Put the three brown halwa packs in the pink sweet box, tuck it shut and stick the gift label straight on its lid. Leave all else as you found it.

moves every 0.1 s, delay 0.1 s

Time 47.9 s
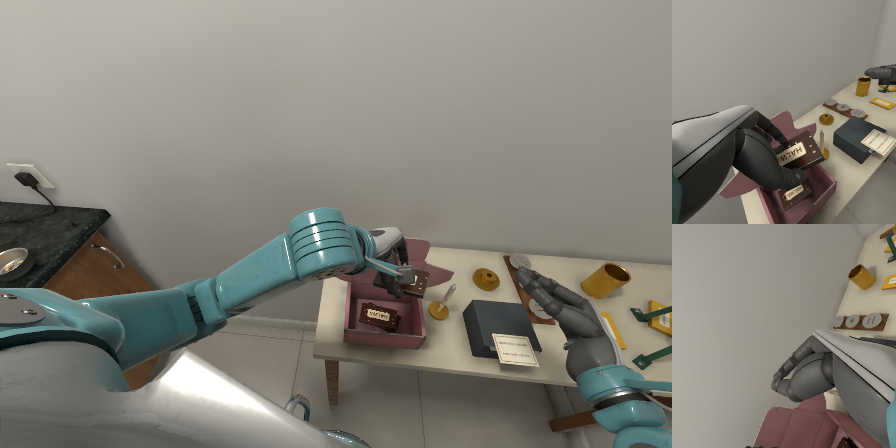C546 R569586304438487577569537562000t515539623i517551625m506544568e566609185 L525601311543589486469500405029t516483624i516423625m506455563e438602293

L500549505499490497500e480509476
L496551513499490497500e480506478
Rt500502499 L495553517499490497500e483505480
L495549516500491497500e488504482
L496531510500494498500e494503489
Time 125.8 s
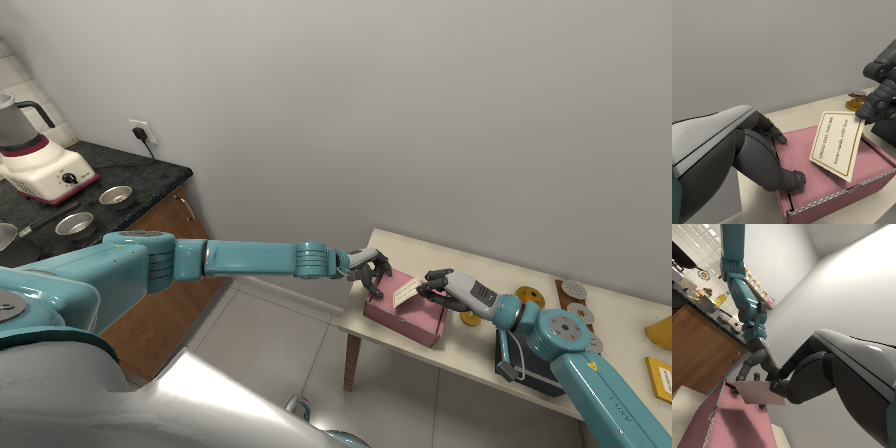C546 R542622319445570546446428545000t516536624i517546624m507545562e593599221 L526641334559576473456502410032t515486625i515421625m506457574e419584308

R504495490503517503500
R503499493503517502500
R502502494503517502500
R502503494504517502500
R502503494504517502500
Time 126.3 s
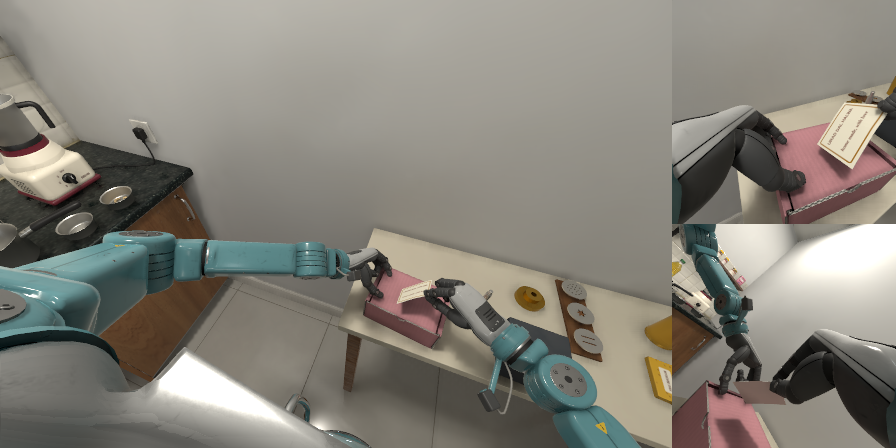C546 R544620315459564565465423554000t516536624i517546624m507545562e592602205 L526641334559576473456502410032t515486625i515421625m506457574e419584308

R502504494503517502500t503516494i503486493
R501504495503517502500
R502504495503517501500 Li497498501
R501503497502511501500
R501501499
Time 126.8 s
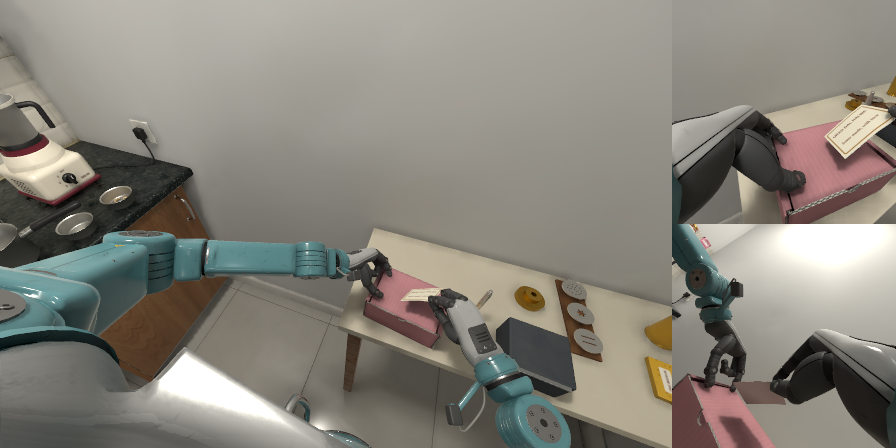C546 R546621312479559578485419557000t516537624i517546624m507545562e578607193 L526641334559576473456502410032t515486625i515421626m506457574e419584308

Li498498500
hold
R499501502 L499506499t500497500i499504500
R496503510500497500500 L497502499t500492500i500510500
R492505519500495500500e495504520 L496498500t500488500i500514500
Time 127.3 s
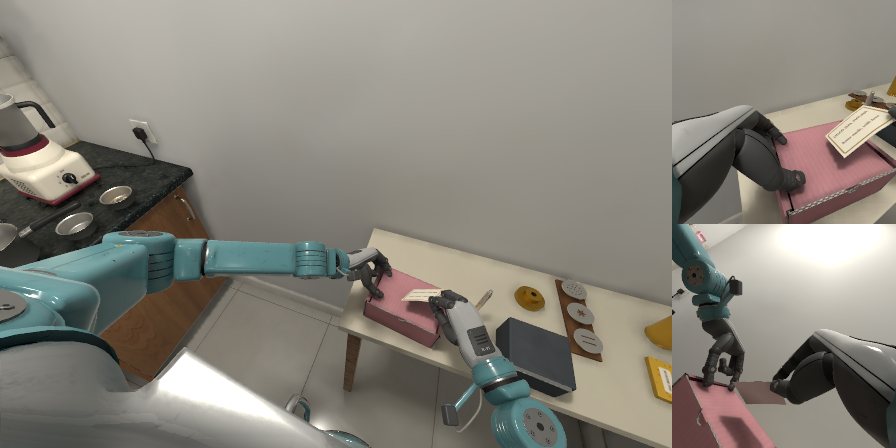C546 R546622312480559578485419557000t516537624i517546624m507545562e574609191 L525641334559576473456502410030t515484625i515421626m506457574e419584308

R491506522500494500500e492505524 L495493501t500489500i500514499
R491508519500494500500e488504522 L495489502t500490500
R495514510e480505513 L495488502t500498499i500507498
R499520501e475505503 L496489503t500499500i500502500
R502523494e476504497 L495489503t500499500i500501500
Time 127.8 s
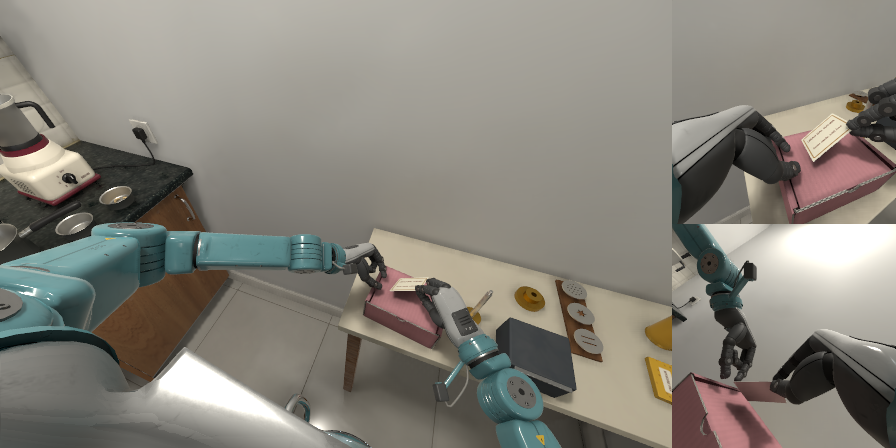C546 R542627320473558577481419555000t516537624i517546624m507545562e568611201 L523637334558577472456500410009t515471624i515438625m506457574e416581309

R504521492e480502496 L495489502t501494499i501504499m500500499
R503519492 L498493501t500499500i500499500m501500500
R503516492 Lt500499500
R503515493e500500496 Lm500500501
R502514494
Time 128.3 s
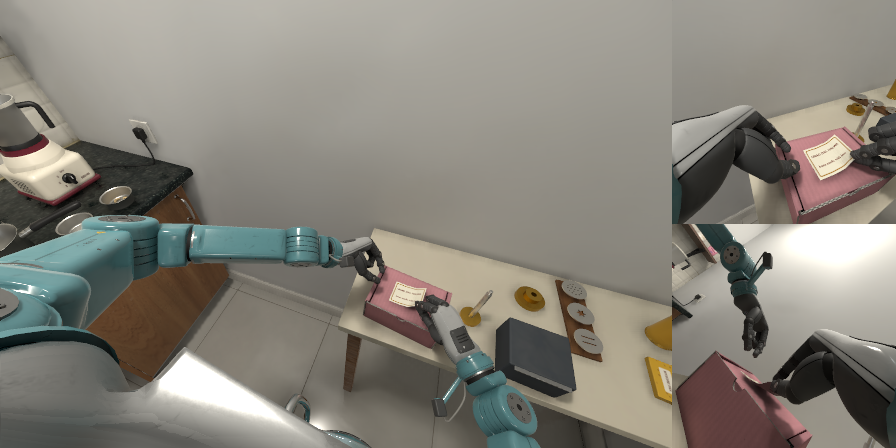C546 R543637317473558577481419555000t516537624i517546624m507545562e558612199 L521634335558577472456500410007t515469624i516438625m507457574e414578310

R501509496
hold
hold
hold
hold
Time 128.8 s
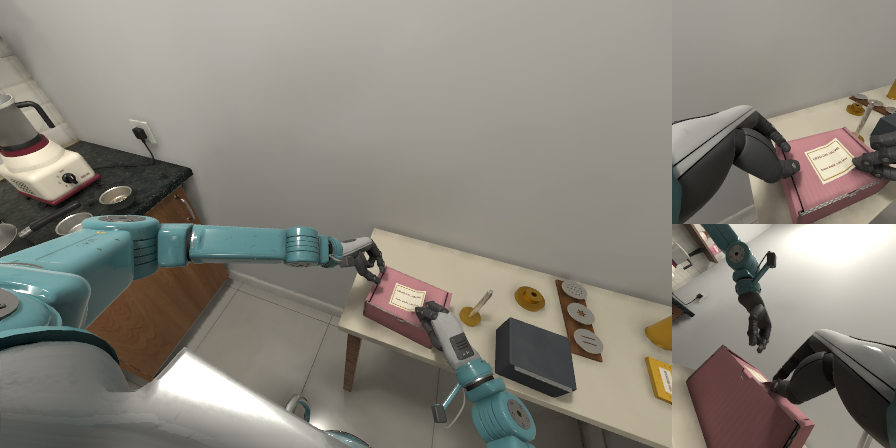C546 R544640315473558577481419555000t515537623i517546624m507545562e558612198 L521634335558577472456500410007t515469624i516437625m506457575e414578310

R500501500499502500500
R500501500499504500500
R500500500500505500500
R500500501500505500500
hold
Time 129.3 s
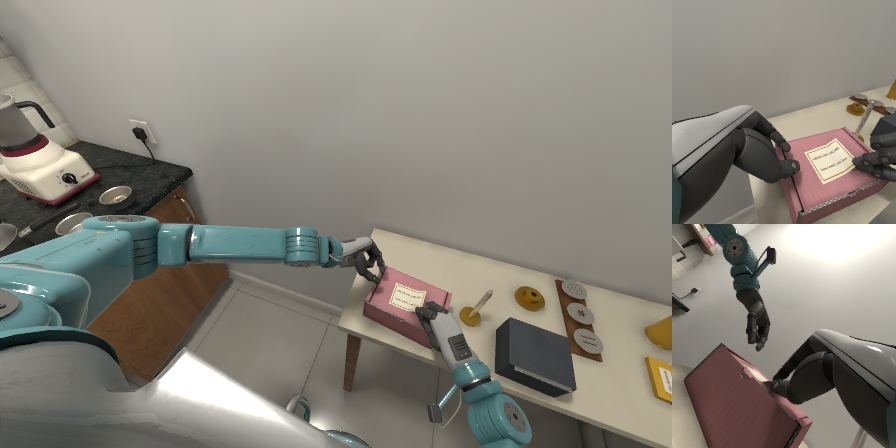C546 R544640315477559578484419557000t515537624i517546624m507545562e556612197 L521634335558577472456500410007t515469624i516437625m506457575e414578310

hold
hold
R498500499 L515505491e512509499
R497500499 L530509482e524518496
L538511477e531523494
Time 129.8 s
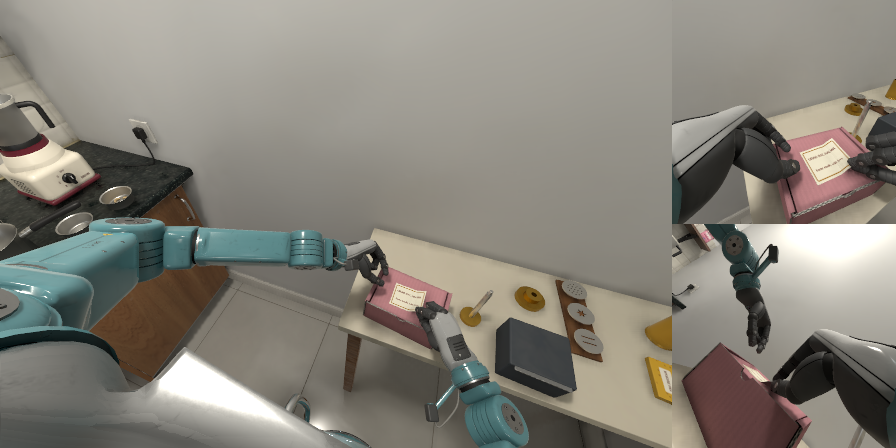C546 R544640315479559578485419557000t515537623i517546624m507545562e554612197 L526635333558577471456500410007t515469624i515437625m506457575e416579310

L536510478e530521492
L524511485
R499500500 L512510492
L504511497
L502510499
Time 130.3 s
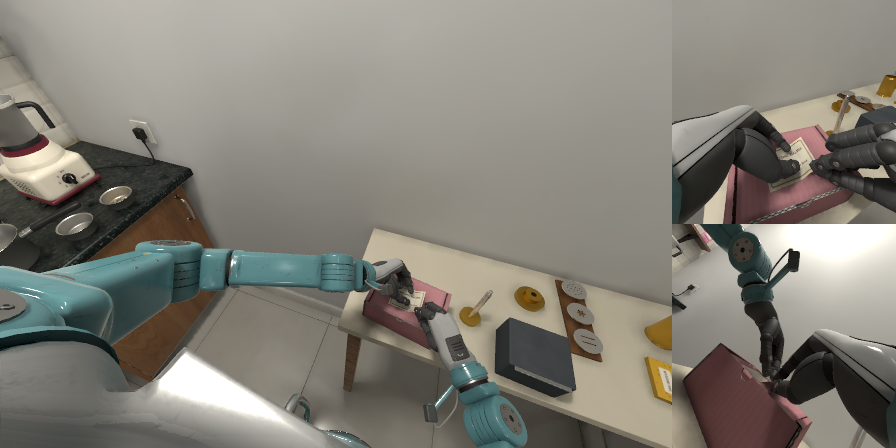C546 R543640315479559578485419557000t515537623i517546624m507545562e554612197 L539641325558577472456500410007t515469624i515437625m506457575e429589307

L501507499
hold
hold
R500500500t502508498i502493497 Li499498501
R500499500t499500500i500499500
